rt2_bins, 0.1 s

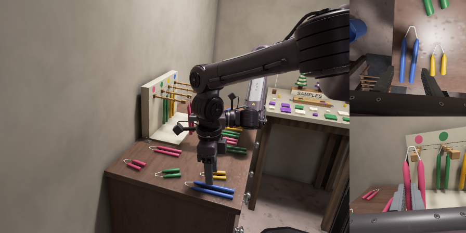R 551 119 122, 97 23 -6, 23 -97 -3, 12. L 412 353 62, -14 -1 -99, 5 -100 0, 53. Base. Camera 301 953 501, 33 -86 -40, -93 -37 3

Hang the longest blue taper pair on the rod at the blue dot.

0 131 128 128 128 128 128 254 128 128 121 128 128 128 132 128 128 128
